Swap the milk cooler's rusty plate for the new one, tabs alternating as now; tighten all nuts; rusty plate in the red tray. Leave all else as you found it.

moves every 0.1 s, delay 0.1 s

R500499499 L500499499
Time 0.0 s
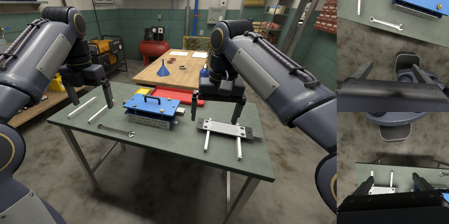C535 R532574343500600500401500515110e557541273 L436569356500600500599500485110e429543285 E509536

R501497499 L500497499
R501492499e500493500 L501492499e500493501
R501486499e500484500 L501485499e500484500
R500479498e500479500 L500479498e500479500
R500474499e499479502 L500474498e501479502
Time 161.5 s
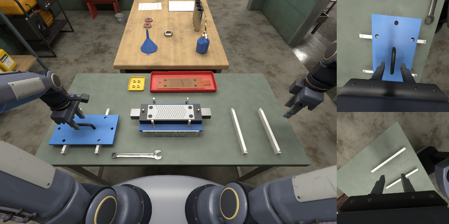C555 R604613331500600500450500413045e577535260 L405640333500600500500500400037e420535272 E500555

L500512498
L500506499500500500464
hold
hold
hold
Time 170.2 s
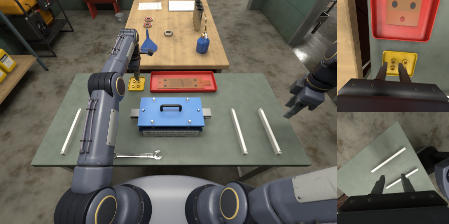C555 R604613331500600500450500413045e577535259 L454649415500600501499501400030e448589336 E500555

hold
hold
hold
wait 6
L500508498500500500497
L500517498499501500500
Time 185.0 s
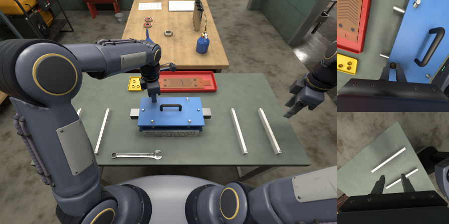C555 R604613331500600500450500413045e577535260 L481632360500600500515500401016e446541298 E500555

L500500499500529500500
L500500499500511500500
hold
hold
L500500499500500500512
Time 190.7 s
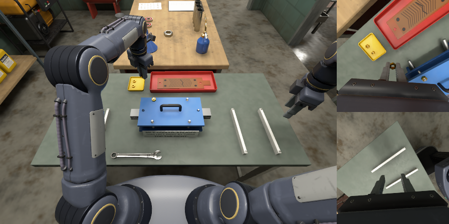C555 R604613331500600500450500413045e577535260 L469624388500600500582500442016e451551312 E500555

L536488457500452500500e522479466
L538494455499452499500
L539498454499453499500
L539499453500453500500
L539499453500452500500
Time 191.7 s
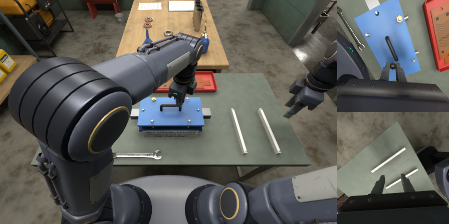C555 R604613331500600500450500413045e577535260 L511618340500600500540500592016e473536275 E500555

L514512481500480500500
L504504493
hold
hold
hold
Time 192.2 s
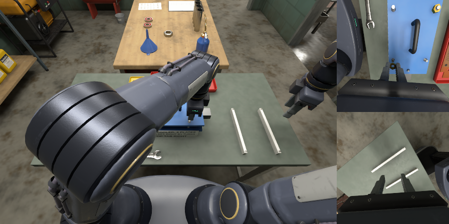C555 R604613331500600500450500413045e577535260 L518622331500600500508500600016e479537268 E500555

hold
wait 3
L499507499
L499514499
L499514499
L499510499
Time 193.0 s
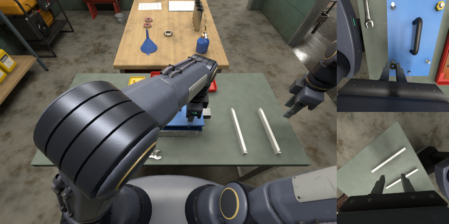C555 R604613331500600500450500413045e577535260 L518626331500600500509500600016e480537269 E500555

L499507499
L499505499
L499504499
L499503499
L499504499
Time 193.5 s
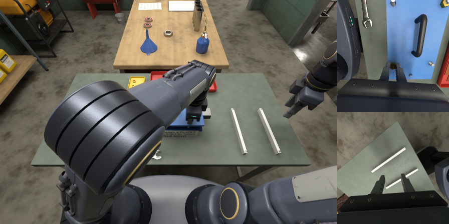C555 R604613331500600500450500413045e577535260 L518630331500600500509500600016e481538270 E500555

L499504499500504500500
L499502499500523500500
L500500499500544499500
L499500499500554500500
L499500499500552500500
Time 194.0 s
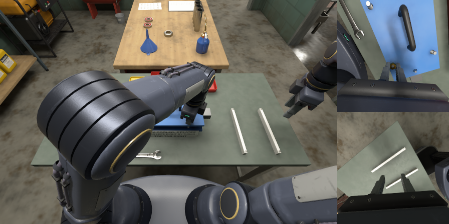C555 R604613331500600500450500413045e577535260 L518631331500600500550500586016e479538273 E500555

L499498499500533500500
L499496498
hold
L499496498500500500500
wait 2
L499499499
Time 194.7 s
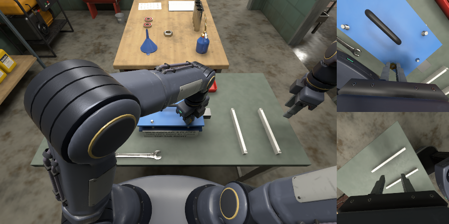C555 R604613331500600500450500413045e577535260 L518631331500600500580500560016e474537276 E500555

hold
hold
hold
L499499499500500500512
hold
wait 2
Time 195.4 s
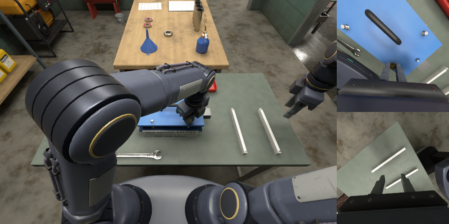C555 R604613331500600500450500413045e577535260 L518631331500600500580500560016e474537277 E500555

hold
hold
L499500499
L500502499
L501503499
L503502501
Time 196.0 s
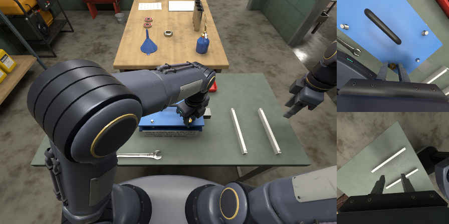C555 R604613331500600500450500413045e577535260 L518632331500600500580500560028e474537277 E500555

L503500505
L498499511
L497499515
L505499518
L515498513
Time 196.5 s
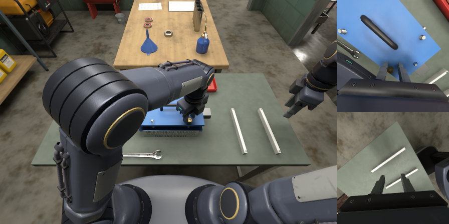C555 R604613331500600500450500413045e577535261 L518633335499600499580502560029e476538280 E500555

L520498500
L517499487
L513498479
L504498479
L492498482
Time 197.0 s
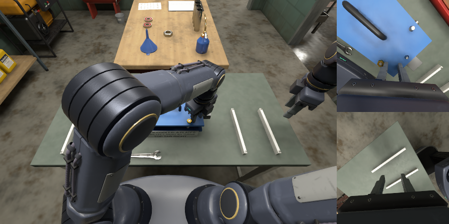C555 R604613331500600500450500413045e577535259 L526632333500600501580499560027e480540279 E500555

L483498488
L481498500
L482499511
L483499520
L494499521
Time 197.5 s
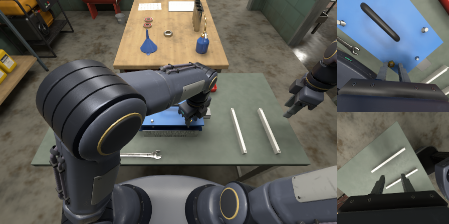C555 R604613331500600500450500413045e577535260 L519632332500600499580500560028e476538278 E500555

L505499517
L516499511501500499500
L519499498
L516499486
L512499479
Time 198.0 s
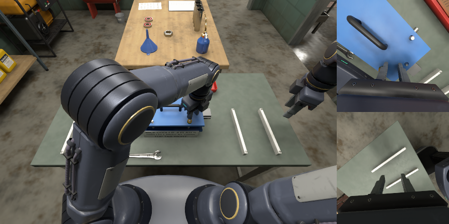C555 R604613331500600500450500413045e577535259 L523632337500600500580500560027e479540281 E500555

L504499480
L493498482
L483498487
L481499500
L482499508
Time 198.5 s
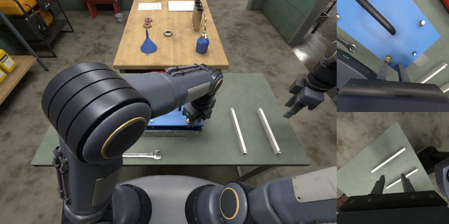C555 R604613331500600500450500413045e577535260 L523632329501600500580500560028e477538277 E500555

L486499508
L492499501
hold
hold
L499500498
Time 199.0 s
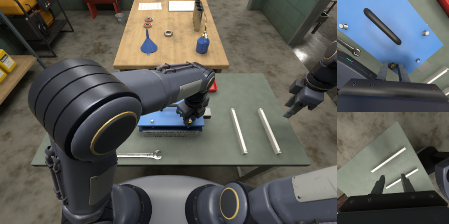C555 R604613331500600500450500413045e577535260 L518632331500600500580500560028e474537277 E500555

hold
hold
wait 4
L499499499500498500500
L499499499500496500472
L499499499500496500500
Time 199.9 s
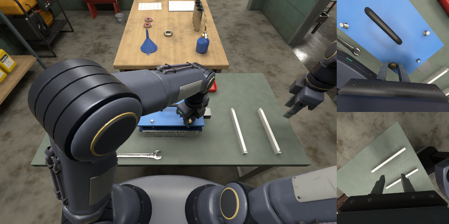C555 R604613331500600500450500413045e577535260 L518632331500600500579500562028e474537277 E500555

hold
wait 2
L499500499
hold
hold
L499500499500523500500
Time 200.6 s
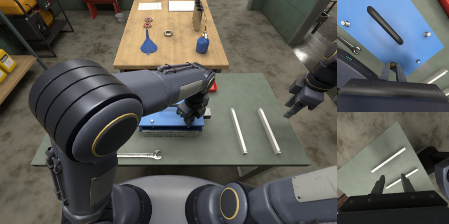C555 R604613331500600500450500413045e577535260 L518632331500600500577500564016e475537277 E500555

L499500499500546500500
L499500499500554500500
L499500499500554500500
L500500499500555500500
L500500499500554500500e490501510
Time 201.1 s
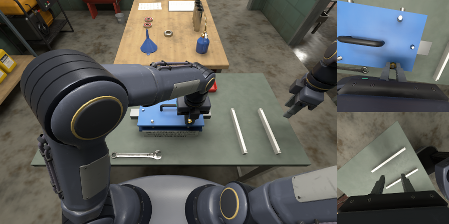C555 R604613331500600500450500413045e577535260 L518632331500600500600500494016e469537283 E500555

L500500499500554500500
L500500499500555500500
L500500499500555500500
L500500499500555500500
L500500499500555500500
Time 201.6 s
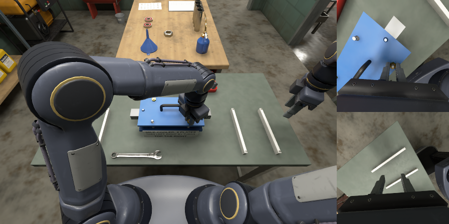C555 R604613331500600500450500413045e577535260 L518632331500600500548500412016e463538289 E500555

L500500499500555500500
L500500499500555500500
L500500499500551500500
L500500498500531500500
L500500498500513499500
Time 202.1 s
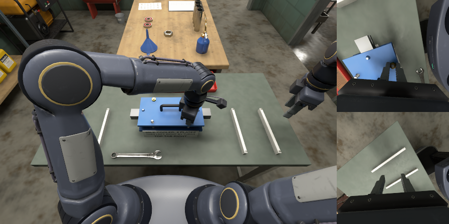C555 R604613331500600500450500413045e577535260 L518632331500600500452500412016e457540296 E500555

hold
hold
L500500498500500500512
hold
hold
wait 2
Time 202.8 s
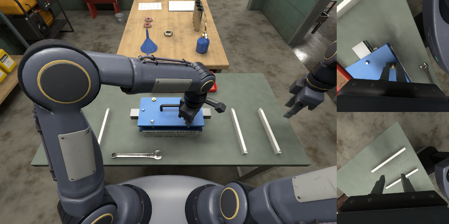C555 R604613331500600500450500413045e577535260 L518632331500600500442500418019e456540296 E500555

hold
L499498499
L499491499
L497481501500499499500
L489469512500497499503
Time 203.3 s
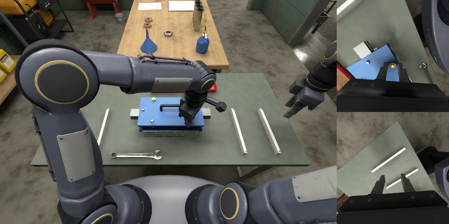C555 R604613331500600500450500413045e577535260 L518630331500600500443500418028e456540296 E500555

L478464524500494500500
L468476536500491500500
L460491545500490500500
L456499549500490500500e491507512
L457500549500490500500
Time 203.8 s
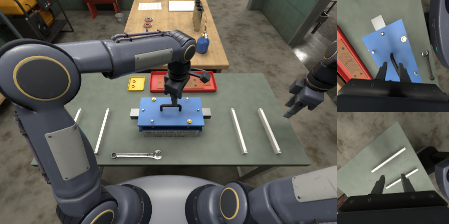C555 R604613331500600500450500413045e577535260 L503618349500600500455500411031e448540296 E500555

L456500549500490501500
L456500550500490501500
L457500549501490500500
L457500549501490500500
L456503549501490500500
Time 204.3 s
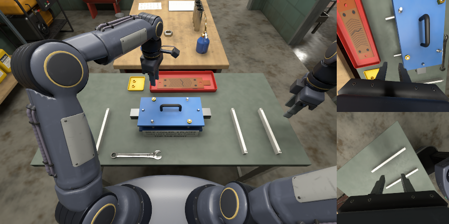C555 R604613331500600500450500413045e577535260 L480618376500600500472500404031e444546306 E500555

L458508548500490500500
L459517547500490500500
L462527543501491500500
L466538538501492500500
L470546534501493500500
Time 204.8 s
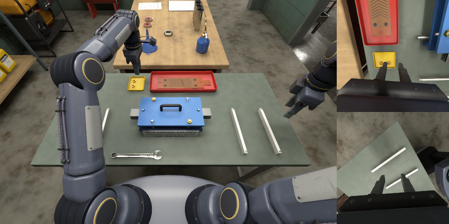C555 R604613331500600500450500413045e577535259 L458628401501600499490499401031e443563323 E500555

L473551531501493500500
L477549527502494501500
L486531516
L496509505501499500500
hold
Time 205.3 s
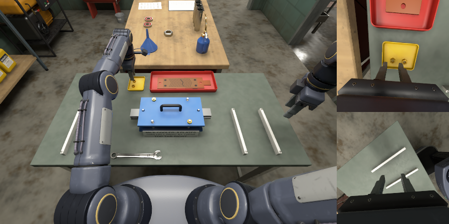C555 R604613331500600500450500413045e577535259 L447649414500600500499500400031e442588336 E500555

hold
hold
hold
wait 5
L500508499500500500496
L501517499
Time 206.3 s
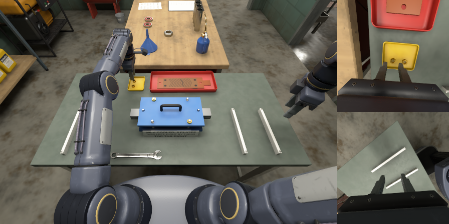C555 R604613331500600500450500413045e577535259 L447649415500600501500501400031e442589336 E500555

L501518499499500500500
L500513499
L499508498
L499504498
hold
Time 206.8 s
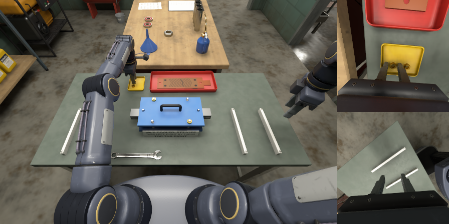C555 R604613331500600500450500413045e577535259 L448657415500600500500500400027e442592337 E500555

L500500499501500500473
hold
hold
hold
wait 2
L499490499
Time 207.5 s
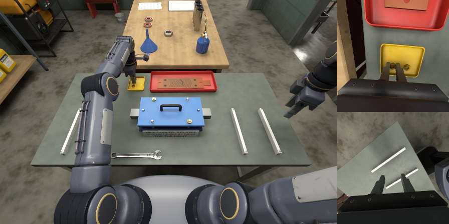C555 R604613331500600500450500413045e577535259 L448657415500600500500500400016e442591337 E500555

L501480497500497500500
L511469490500480500500
L521462483500461500500
L525459479500453500500
L526460477499451499500
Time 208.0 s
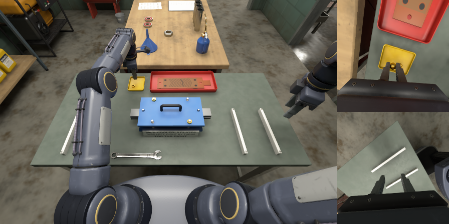C555 R604613331500600500450500413045e577535259 L452645411500600501529501404016e444581333 E500555

L527464476499451499500
L528470476500452500500
L531476474500451500500
L534481472500451499500
L537486470500451499500
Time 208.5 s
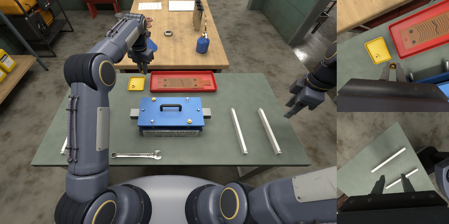C555 R604613331500600500450500413045e577535259 L468628399500600500594500465016e451562322 E500555

L539491468499450500500
L540495467499450500500
L541497467500450500500
L541497466500451499500
L540497467500451499500
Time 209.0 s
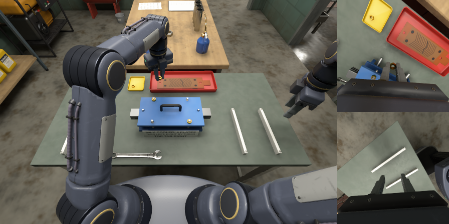C555 R604613331500600500450500413045e577535260 L489623382499600500584500554016e463551310 E500555

L540498467500451500500e530491475
L540498467500452500500
L541498467500451500500
L538498469500454500500
L523498480500472499500
